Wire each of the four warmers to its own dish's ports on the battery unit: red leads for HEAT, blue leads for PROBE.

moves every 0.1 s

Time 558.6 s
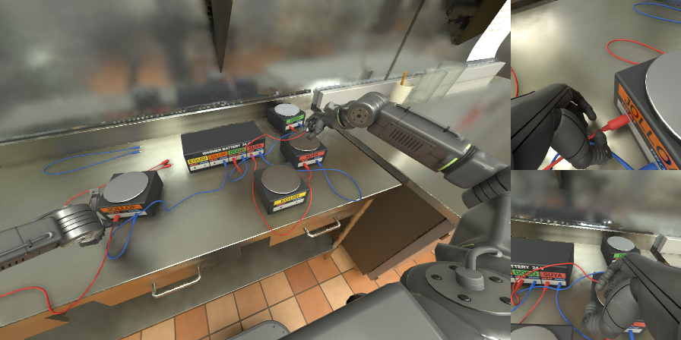C545 R544589377446584502500498600008t515525591i515555591m505536562r492533556l482532550e613565292 L392632318516586549596475512010t515476590i514444592m505464562r491466555l482467550e377557237 E480545

L501479487
hold
L500493496
hold
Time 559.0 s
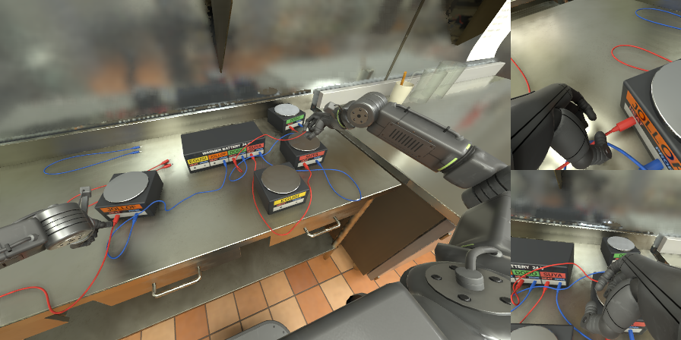C545 R544589377446584502500498600008t515525591i515555591m505536562r492533556l482532550e613565293 L392626315516586549596475512010t515476590i514444592m505464562r491466555l482467550e376555234 E480545

hold
hold
hold
R484505492t500499500 L500481499500501500500e500491497
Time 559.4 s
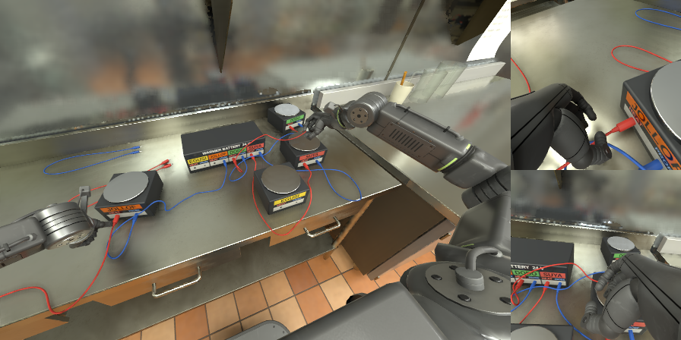C545 R544589377446584502500498600008t515525591i515555591m505536562r492533556l482532550e613565292 L392626315516586549596475512010t515476590i514444592m505464562r491466555l482467550e376555234 E480545

R466511485500500499500 L498463499500504501500e498484490
R445517477 L492444500501513503500e496480477
R430520472500500498500 L484437502502523506500e495481466
R421520468500500498500 L478445503504533509500
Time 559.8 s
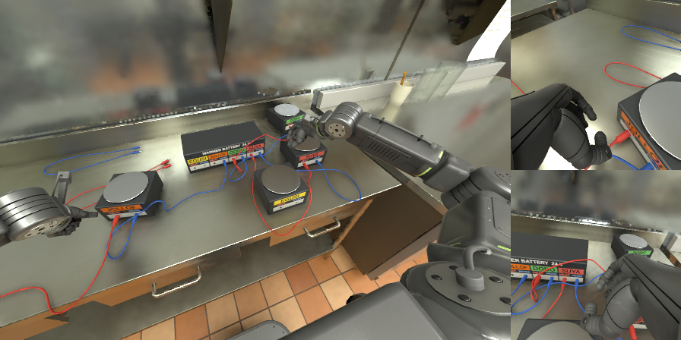C545 R527595371447585502500498600009t514524591i515555591m505536562r492533556l482532550e609569296 L389609315521586547598478497010t515476590i514444592m505464562r491466555l482467550e375550228 E480545

R416519466500501498500 L474458503506540510500
R415516466500501498500 L472471504507543511500
R414512466500501498500e439531534 L471477504509545510500
R413508466499500498500e435514537 L472475503510542509500
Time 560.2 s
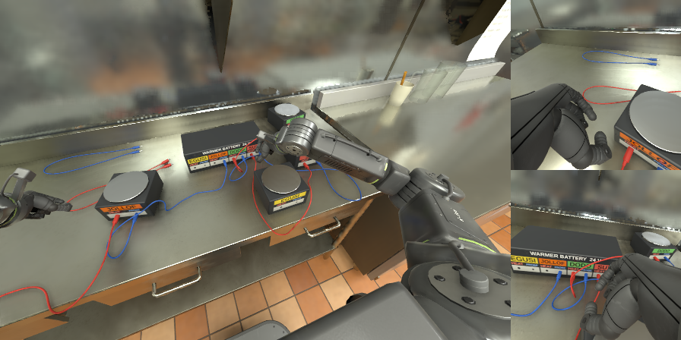C545 R500600361450586502501499600009t514524591i515555591m505536562r492533556l482532550e594581307 L381600317532586540587490452010t515476590i514444592m505464562r491466555l482467550e374550215 E480545

R413504465e433495538 L474470503510538507500
R413501464500500498500e430479539 L479469502510531506500
R415500464500500498500e425468536 L484472502508524504500
R416501465500500498500e420462530 L490480501506515502500
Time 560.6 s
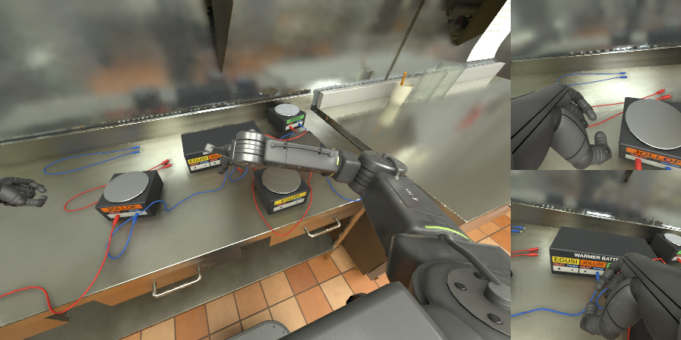C545 R472601350451587501501500600009t514524591i515555591m505536562r492533556l482532550e572578319 L375591318540584536566500425010t515476590i514444592m505464562r491466555l482467550e374550209 E480545

R419503467500500498500e417458522
R429508471500500498500e424462513
R444512476e438468506
R465510485500500499500e460478502
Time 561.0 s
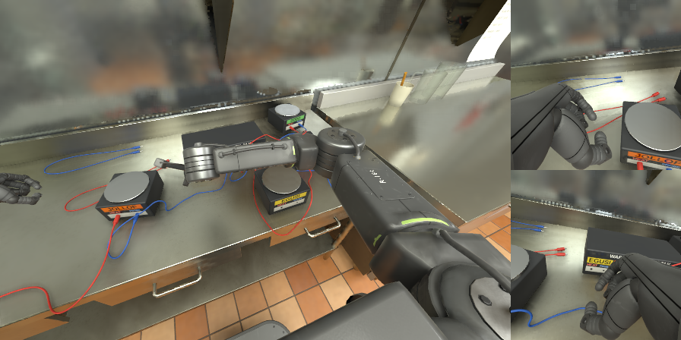C545 R452604342453588501501499600009t514524591i515555591m505536562r492533556l482532550e549566325 L374589318542584536563502422010t515476590i514444592m505464562r491466555l482467550e375550208 E480545

hold
hold
hold
hold
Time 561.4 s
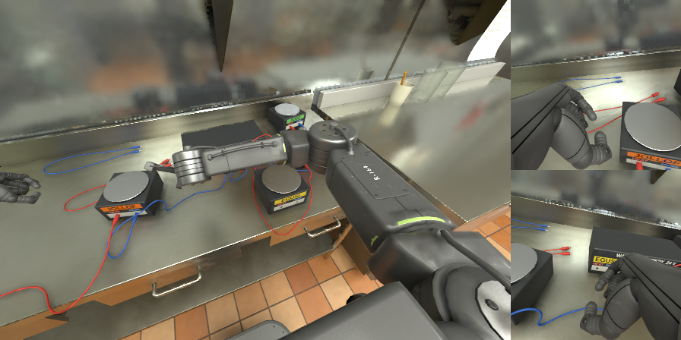C545 R447605341454589501501500600009t514524591i515555591m505536562r492533556l482532550e543562326 L374589318542584536563502422010t515476590i514444592m505464562r491466555l482467550e375550208 E480545

hold
hold
hold
L502499499
L503499499
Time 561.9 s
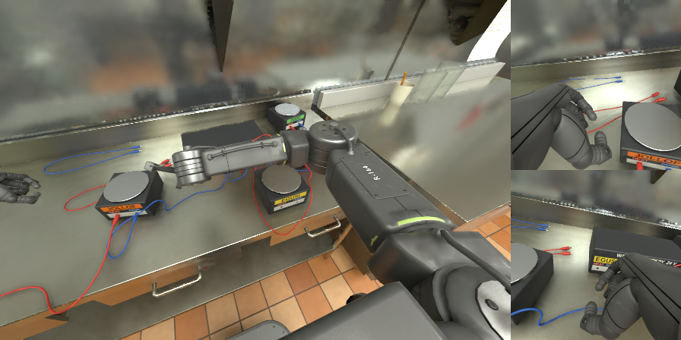C545 R447605341454589501501500600009t514524591i515555591m505536562r492533556l482532550e543562326 L374589318542584536563502422010t515476590i514444592m505464562r491466555l482467550e375550208 E480545

hold
R502500499
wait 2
B500502501
B501506504
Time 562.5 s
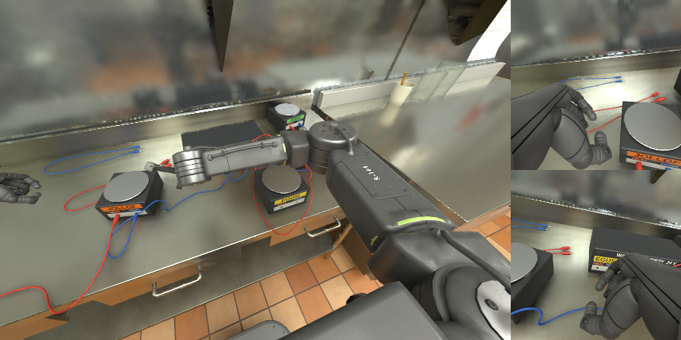C545 R447605340454589501501500600009t514524591i515555591m505536562r492533556l482532550e543562325 L374589318542584536563502422010t515476590i514444592m505464562r491466555l482467550e374550208 E480545

L501499499 B502513509
R499499499 B504521514
B505529518
L497501498500500500500 B505535522
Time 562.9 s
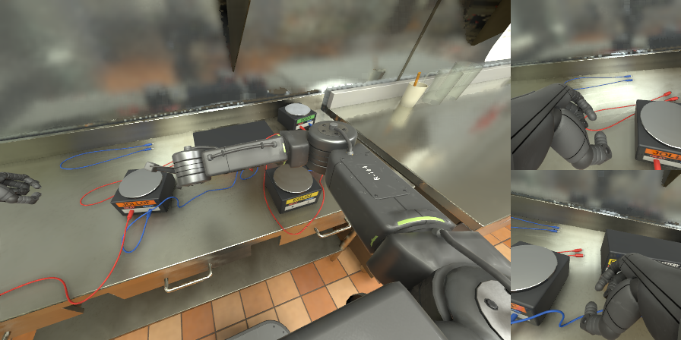C545 R447605341453588501501500600009t514524591i515555591m505536562r492533556l482532550e539562325 L374588318541584536563502422010t515476590i514444592m505464562r491466555l482467550e371550207 E480545

B506541526
B507547530
B507552533
B507555535
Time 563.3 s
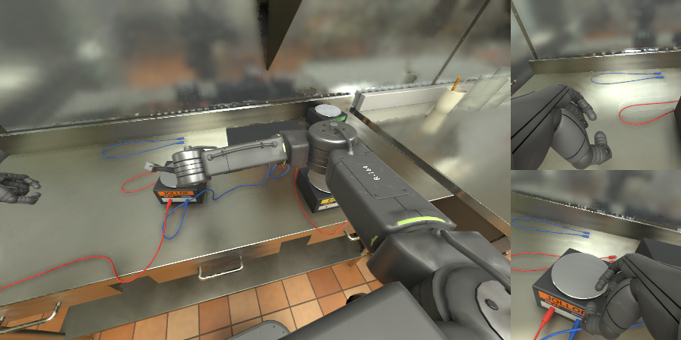C545 R447605340454589501501500600009t514524591i515555591m505536562r492533556l482532550e542562325 L374589318541584536563502422010t515476590i514444592m505464562r491466555l482467550e374550208 E480545

B508558537
B509561539
B509563541
B508564541
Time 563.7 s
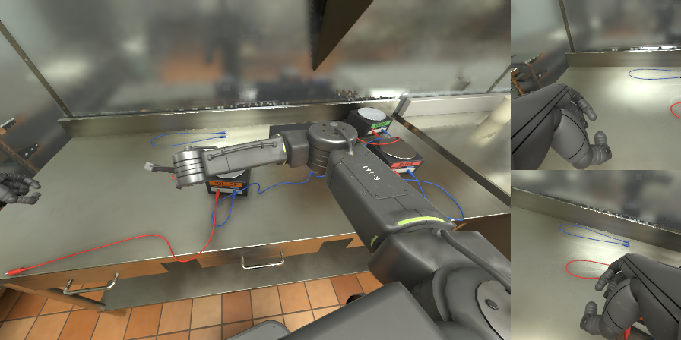C545 R447605340454589501501500600009t514524591i515555591m505536562r492533556l482532550e538562325 L374589318541584536563502422010t515476590i514444592m505464562r491466555l482467550e371550205 E480545

B508564541
B509563540
L503498499 B509560539
B508557537
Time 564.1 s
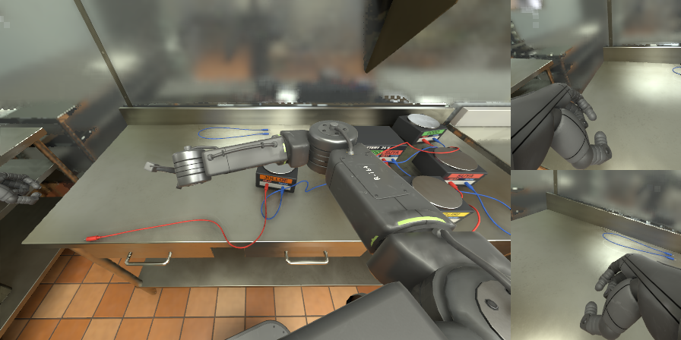C545 R448605341454589501501500600009t514524591i515555591m505536562r492533556l482532550e544562326 L375589318542584536563502422010t515476590i514444592m505464562r491466555l482467550e375550208 E480545

B507554534
B507550531
B506545529
B506539525
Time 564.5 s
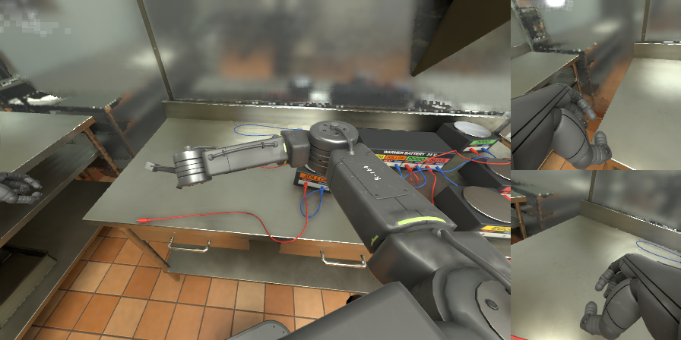C545 R448605341454589501501500600009t514524591i515555591m505536562r492533556l482532550e544562326 L375589318541584536563502422010t515476590i514444592m505464562r491466555l482467550e375550208 E480545

B505533521
B504526517
B503519512
B502511507
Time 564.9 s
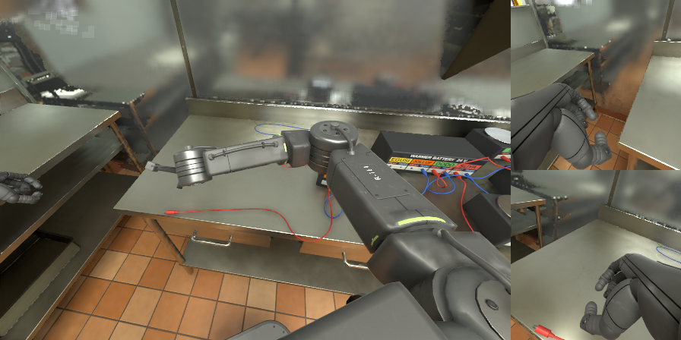C545 R448605341454589501501500600009t514524591i515555591m505536562r492533556l482532550e545562326 L375589318542584536563502422010t515476590i514444592m505464562r491466555l482467550e376550208 E480545

hold
hold
hold
hold
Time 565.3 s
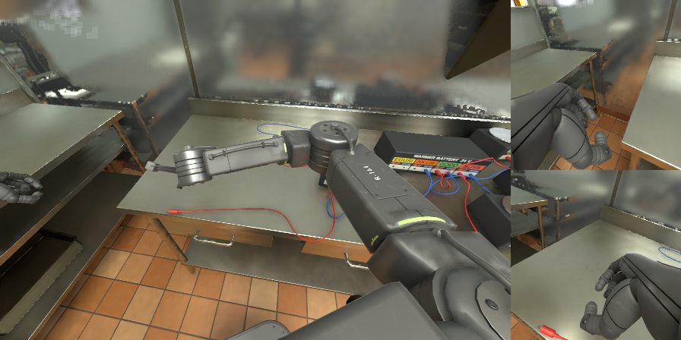C545 R447605341453589501501500600009t514524591i515555591m505536562r492533556l482532550e543562326 L375588318541584536563502422010t515476590i514444592m505464562r491466555l482467550e374550208 E480545

hold
hold
hold
hold
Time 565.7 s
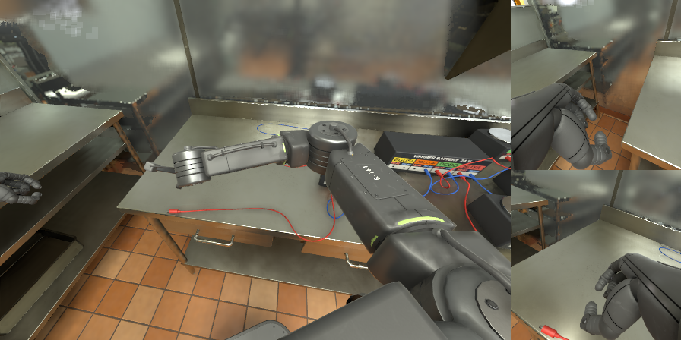C545 R447605341454589501501500600009t514524591i515555591m505536562r492533556l482532550e544562326 L375589318542584536563502422010t515476590i514444592m505464562r491466555l482467550e375550208 E480545

R500501499
R490508494e487494499
R479519489e473490497
R470534486500500499500e461497493
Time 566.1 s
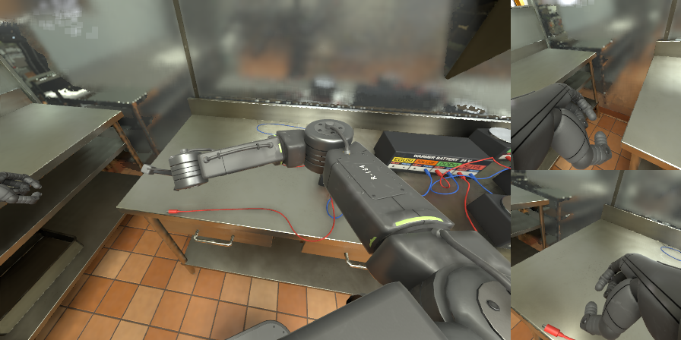C545 R445606340454589501501500600009t514524591i515555591m505536562r492533556l482532550e540561325 L375589318541584536563502422010t515476590i514444592m505464562r491466555l482467550e374550208 E480545

R467548485e457512489
R473555487e465523488
R482555490500499500500
R492548493
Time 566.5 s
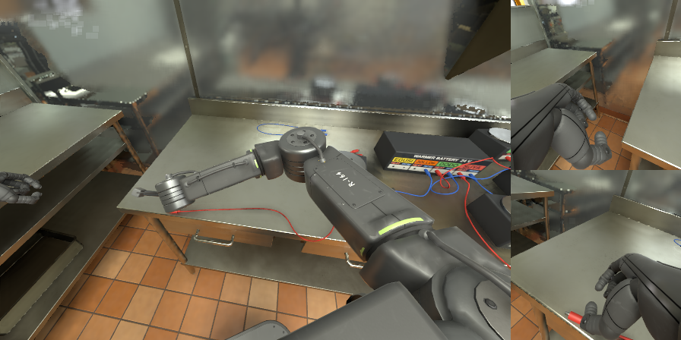C545 R435623336455589500501500600009t514524591i515555591m505536562r492533556l482532550e529566322 L375589318541584536563502422010t515476590i514444592m505464562r491466555l482467550e375550208 E480545

R498538496e492530491
R500524497
R501513499
hold
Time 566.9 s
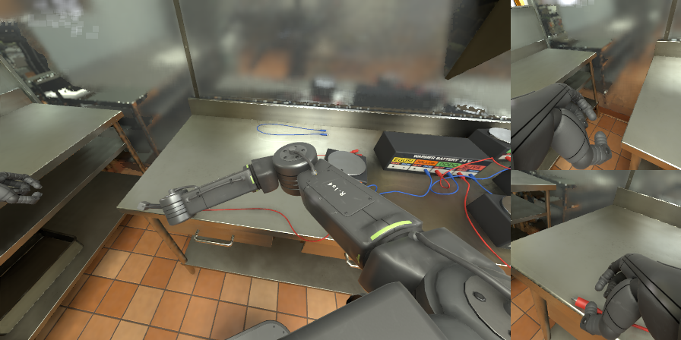C545 R434633335455589500500500600009t514524591i515555591m505536562r492533556l482532550e527573320 L375589318541584536563502422010t515476590i514444592m505464562r491466555l482467550e375550208 E480545

hold
hold
hold
R503481500
R505462501
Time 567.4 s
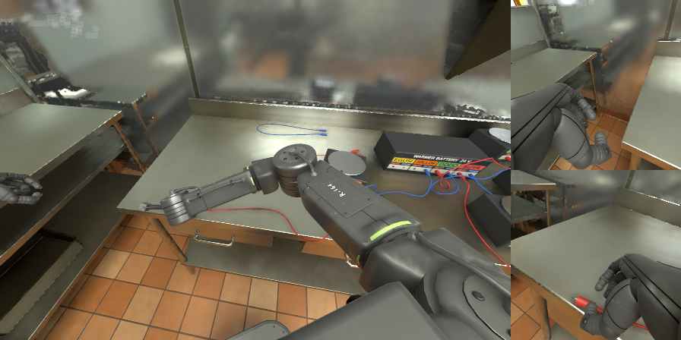C545 R434633335455589500500500600009t514524591i515555591m505536562r492533556l482532550e527573320 L375589318541584536563502422010t515476590i514444592m505464562r491466555l482467550e375550208 E480545

R514442504e517467512
R525432508500500501500e529456515
R541431515e542446515 Le500501501
R555438520500500501500e557450513 Le500500502
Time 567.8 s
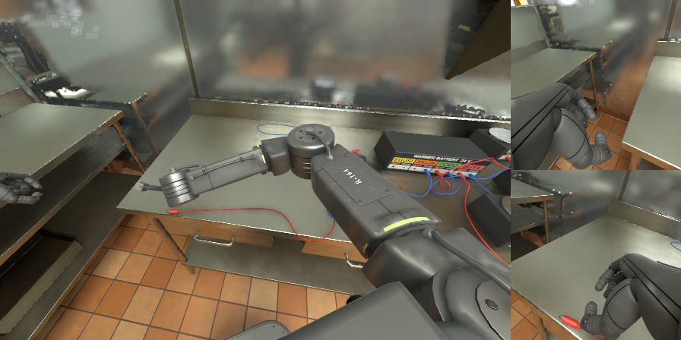C545 R440613337454589501500500600009t514524591i515555591m505536562r492533556l482532550e535561324 L375589318542584536563502422010t515476590i514444592m505464562r491466555l482467550e375550208 E480545

R568453525500500501500e569463508
R577468528500500502500e581477502
R582482530500500502500e585489494
R585491532500500502500e587500487 Le500500502
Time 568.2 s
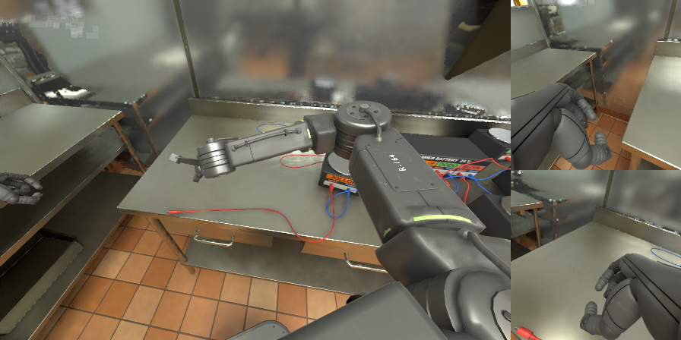C545 R462601346452588501501499600009t514524591i515555591m505536562r492533556l482532550e558552326 L375589318541584536563502422010t515476590i514444592m505464562r491466555l482467550e375550208 E480545

R586497532500500502500e586506479
R586498532500500502500e583504472
R586499531e576502467
R586496532501500502500e569500462
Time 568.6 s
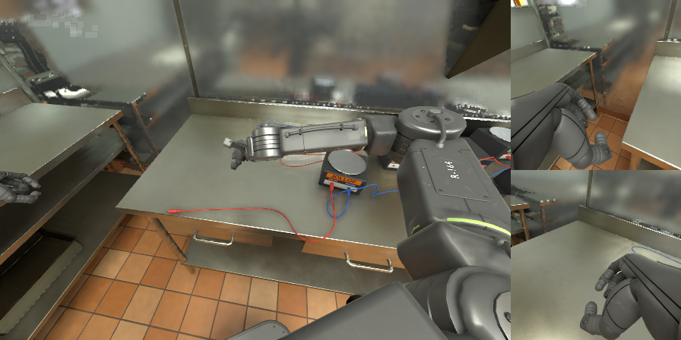C545 R488599356450587501500499600009t514524591i515555591m505536562r492533556l482532550e585552318 L374588318541584536563502422010t515476590i514444592m505464562r491466555l482467550e374550208 E480545

R585492532e563499459
R585488532501500502500e555497457
R584483531501500502500
R582480530
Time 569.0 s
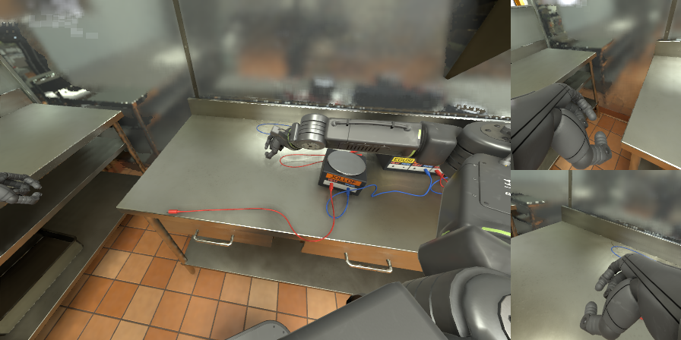C545 R511598365449586502500498600009t514524591i515555591m505536562r492533556l482532550e604552305 L374589318541584536563502422010t515476590i514444592m505464562r491466555l482467550e374550208 E480545

R576478528501500502500
R568478526501500502500
R556481521
R543485516500500501500
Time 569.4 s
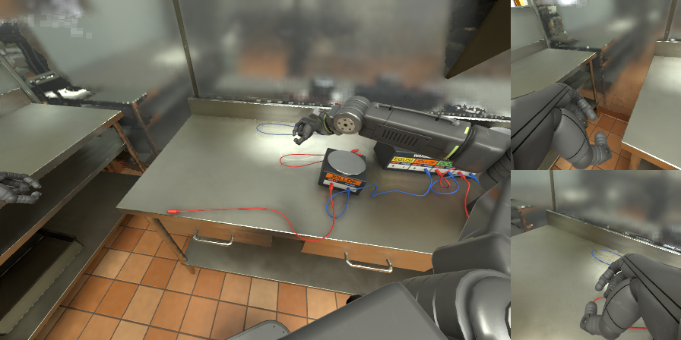C545 R535591374447585502500498600009t514524591i515555591m505536562r492533556l482532550e612552295 L374588318541584536563502422010t515476590i514444592m505464562r491466555l482467550e374550208 E480545

R527490509
hold
hold
hold
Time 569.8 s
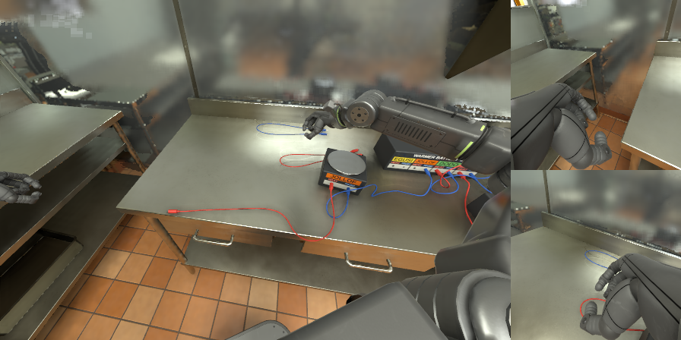C545 R544588377446584502500498600009t514524591i515555591m505536562r492533556l482532550e614552292 L374588318541584536563502422010t515476590i514444592m505464562r491466555l482467550e374550208 E480545

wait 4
R499499499
hold
hold
R500500499
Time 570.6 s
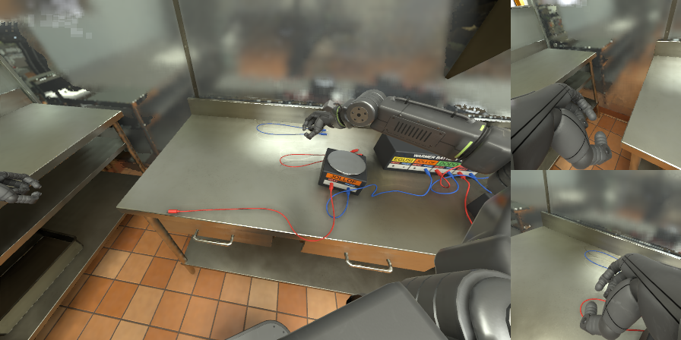C545 R544588377446584502500498600009t514524591i515555591m505536562r492533556l482532550e614552293 L374588318541584536563502422010t515476590i514444592m505464562r491466555l482467550e374550208 E480545

hold
hold
R489510494
R476521489
R461535483500501499500
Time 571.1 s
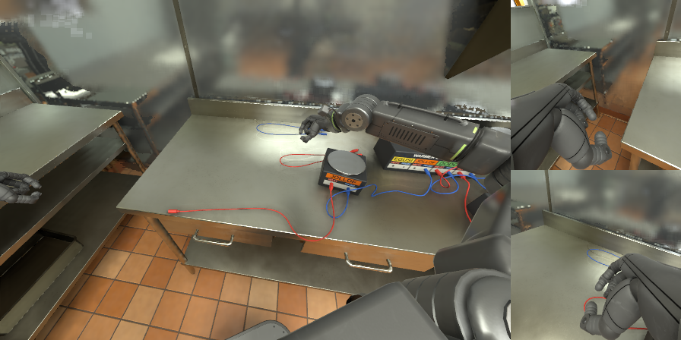C545 R539592376446584502500498600009t514524591i515555591m505536562r492533556l482532550e613553294 L374588318541584536563502422010t515476590i514444592m505464562r491466555l482467550e374550208 E480545

R450544479e482504522
R442548476500500499500
R437548474500500499500
R434546472500500499500
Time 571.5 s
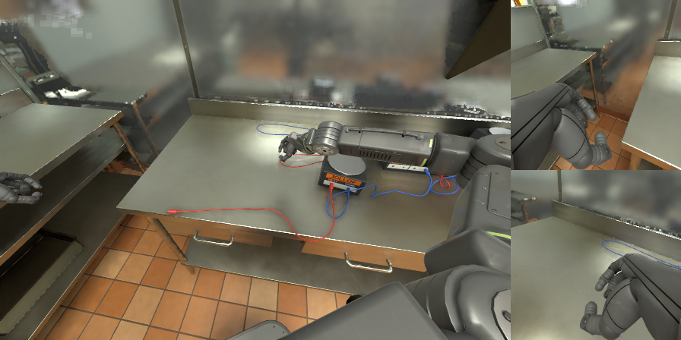C545 R522608369448585502501498600009t514524591i515555591m505536562r492533556l482532550e607555301 L374589318541584535563502422010t515476590i514444592m505464562r491466555l482467550e374550208 E480545

R432541471500500499500
R428534470500500499500e450519538
R426526469500500499500e444518537
R423517469500501498500e440516535
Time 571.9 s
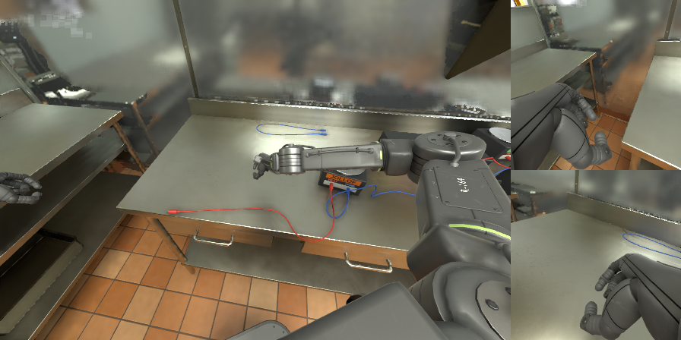C545 R502618361449586501501499600009t514524591i515555591m505536562r492533556l482532550e593561313 L374589318541584536563502422010t515476590i514444592m505464562r491466555l482467550e374550208 E480545

R422509468e432515532
R421503468500501498500e428512528
R421501467e424510523
R421500467499500498500
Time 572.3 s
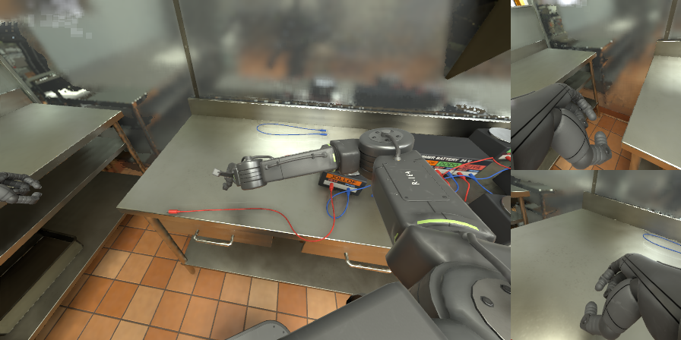C545 R474620351452587502502499600009t514524591i515555591m505536562r492533556l482532550e572565322 L374589318541584536563502422010t515476590i514444592m505464562r491466555l482467550e374550208 E480545

R422500467
R423504468499500498500e419510503
R425509468e419511496
R432517471500501499500
